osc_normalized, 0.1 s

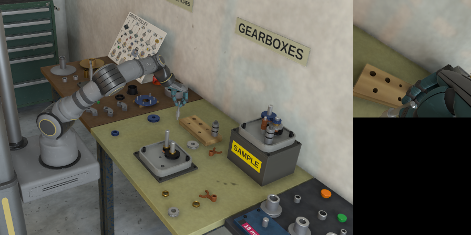R 574 3 149, 1 0 -100, 90 -44 1, 2, tips 13 32 104, 20 48 105, 5 45 105. Base. Camera -259 -1198 947, 49 71 -51, 84 -53 6

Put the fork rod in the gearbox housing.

[-0.138, -0.034, 0.005, -0.001, -0.002, -0.099, 1.00, 0.000, 0.000, 0.000, 0.000, 0.000, 0.000, 0.000, 0.000, 0.000, 0.000, 0.000, 0.000]
